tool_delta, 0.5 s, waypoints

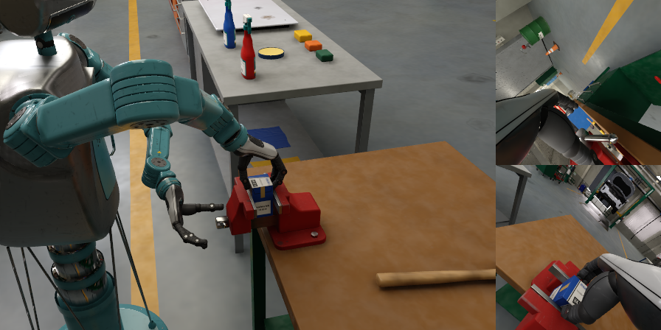R 14 612 909, 0 100 0, 98 0 22, 45, tips 15 15 124, 21 75 125, 4 76 125. L -108 724 894, 95 12 -28, 30 -23 93, 96, tips 15 12 123, 21 -106 124, 4 -106 125. Camera 756, -1 53 85, 100 2 0

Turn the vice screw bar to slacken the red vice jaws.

R500500500500500500485t501512499i500492499m500495499 L521490508500500499500
